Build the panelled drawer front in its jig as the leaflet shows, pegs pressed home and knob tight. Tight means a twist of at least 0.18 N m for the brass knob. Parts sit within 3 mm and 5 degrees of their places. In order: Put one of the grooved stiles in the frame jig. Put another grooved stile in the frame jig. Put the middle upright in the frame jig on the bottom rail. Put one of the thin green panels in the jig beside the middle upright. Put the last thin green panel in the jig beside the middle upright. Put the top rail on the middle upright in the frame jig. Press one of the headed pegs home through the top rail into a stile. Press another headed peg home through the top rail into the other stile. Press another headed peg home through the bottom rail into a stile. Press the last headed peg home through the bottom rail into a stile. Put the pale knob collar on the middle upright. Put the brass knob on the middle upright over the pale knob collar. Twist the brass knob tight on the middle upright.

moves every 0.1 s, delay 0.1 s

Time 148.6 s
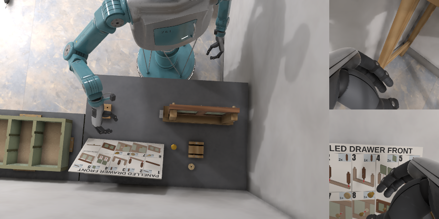C582 R438802271546586479458501409034t515520625i524569626m506571625e391798358 L572906390435560453426465557020t515471624i523436625m506436625e579809463

R481542510503476515500t500503500m500497500
R480542512502476515500t500499500
R480541514502475515500t500504499i500497499m500497499
R478539515501475515500t500502500i500499500m500499500
R476538516500475514500t500503499i500498499m500499499
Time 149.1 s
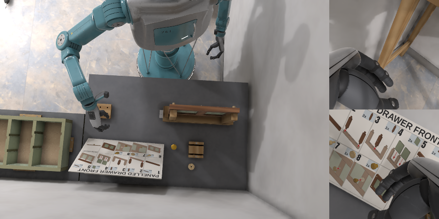C582 R425826279523597501506500400023t515527624i524565625m506565625e385794368 L572906390435560453426465557020t515471624i523436625m506436625e579809463

R472535518498475514500t500500501i500501500m500501500
R469532520497476514500
R472532518496479511500
R478532514497484508500
R487529508498491505500t500500499
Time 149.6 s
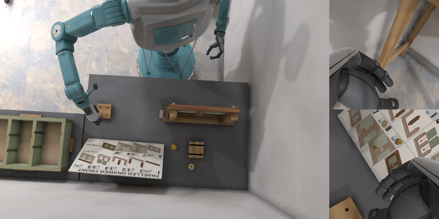C582 R410844288502600501543500410024t515527625i524566625m506566625e383792378 L572906390435560453426465557020t515471624i523436625m506436625e579809463

R495522503
R500512501
hold
hold
R500500500
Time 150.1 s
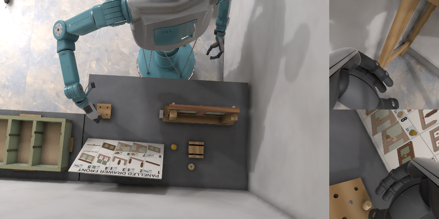C582 R409850289500600500546500411024t515527624i524566625m506566625e383794379 L572906390435560453426465557020t515471624i523436625m506436625e579809463

R500501500
R502505500
R504510501
R503512501
R501512501
R500511501
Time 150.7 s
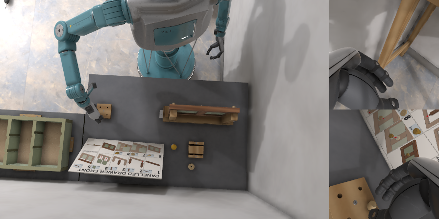C582 R410854289500600500546500411024t515527624i524566625m506566625e385796379 L572906390435560453426465557020t515471624i523436625m506436625e579809463

R501510501
hold
hold
R499500499
Rt500504500i500496500m500496500
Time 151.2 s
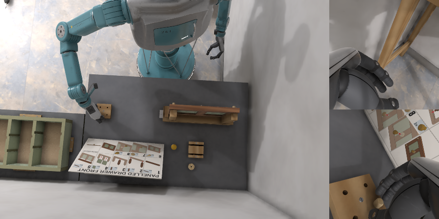C582 R410857289500600500546500411024t515527624i524566625m506566625e385797379 L572906390435560453426465557020t515471624i523436625m506436625e579809463

R500500500
Rt500504500i500495500m500496500
Rt500503500i500495500m500496500
Rt500503500i500495500m500496500
Rt500503500i500495500m500496500
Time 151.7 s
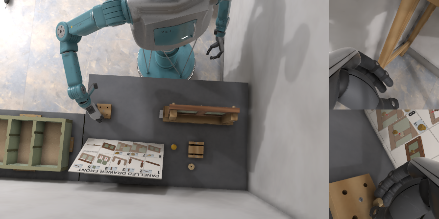C582 R410857289500600500546500411012t515532624i524559625m506560625e385797379 L572906390435560453426465557020t515471624i523436625m506436625e579809463

Rt500503500i500495500m500496500
Rt500504500i500495500m500496500
Rt500499500i500494500m501500500
Rt500503499i499499499m500499499
Rt500508497i499498498m500497498
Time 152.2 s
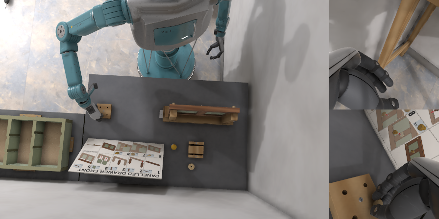C582 R410857289500600500546500411007t515533625i525554626m507557625e385797379 L572906390435560453426465557020t515471624i523436625m506436625e579809463

Rt501510497
Rt501507498
Ri499497499
hold
hold
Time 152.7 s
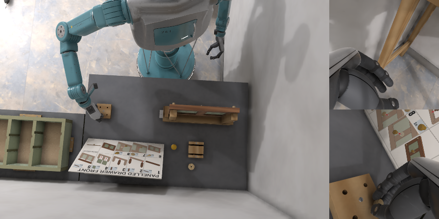C582 R410857289500600500546500411006t516535624i524555625m507557625e385797379 L572906390435560453426465557020t515471624i523436625m506436625e579809463

R500490500
R502480500500499501500
R515475500500496505500t500507499
R530476500501493509500t501507498m500496498
R545481500501490514500
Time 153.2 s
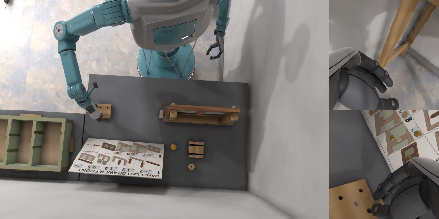C582 R414849289495600500549502413006t516535624i524555625m507557625e383793376 L572906390435560453426465557020t515471624i523436625m506436625e579809463

R555487500501488517500t501508497i499496498
R558490500499486519500t500509497e516511460
R556490499496485520500e526520461
R551489499494484520500i499496499e530522465
R545489498492483520500
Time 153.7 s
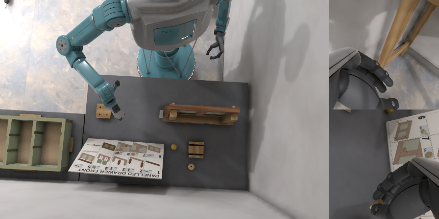C582 R441842288463593492565519426005t516535624i524555625m507557625e393799357 L572906390435560453426465557020t515471624i523436625m506436625e579809463

R538489498490482520500
R533489498489482519500
R529490498488482518500
R527491498487482517500
R527493500486482517500
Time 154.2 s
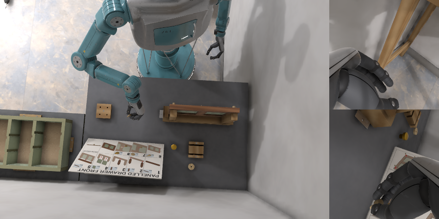C582 R458835286441571460577532444005t516535624i524555625m507557625e405805347 L572906390435560453426465557020t515471624i523436625m506436625e579809463

R528494503486482516500
R531497508485481514500
R534501513484480512500
R537506519484479510500
R540510524484479507500
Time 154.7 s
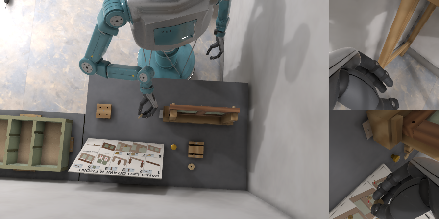C582 R475832288447539425583540462005t516535624i524555625m507557625e412810347 L572906390435560453426465557020t515471624i523436625m506436625e579809463

R541514529484479504500
R542517532485480501500
R542519534486480499500e508511513
R541520532486480499500e509510510
R538519524487481499500e510508505
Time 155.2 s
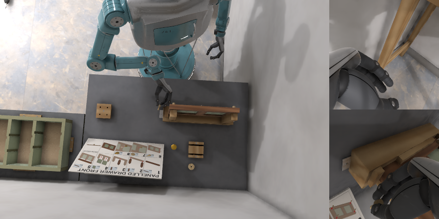C582 R501840305481510402592536486005t515535624i524555625m507557625e417817354 L572906390435560453426465557020t515471624i523436625m506436625e579809463

R533517513489483500500
R520509498494489500500
R506503487498496500500
R500500488
hold
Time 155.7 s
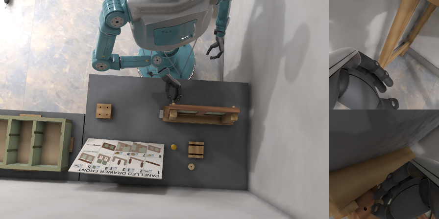C582 R510845305497499400594534497005t516535624i524555625m507557625e420818353 L572906390435560453426465557020t515471624i523436625m506436625e579809463

hold
hold
R499500498500499500500
R499501496501497500500t501508498m499495498
R500501495501496500500
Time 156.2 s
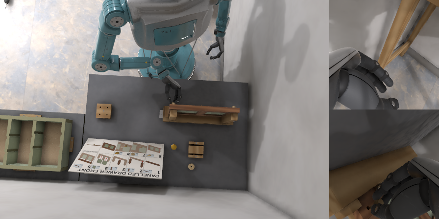C582 R510845304500500400594535500005t516535624i524555625m506557625e419817352 L572906390435560453426465557020t515471624i523436625m506436625e579809463

R500500494
R500500494
R500500495
R500500495
R500500494
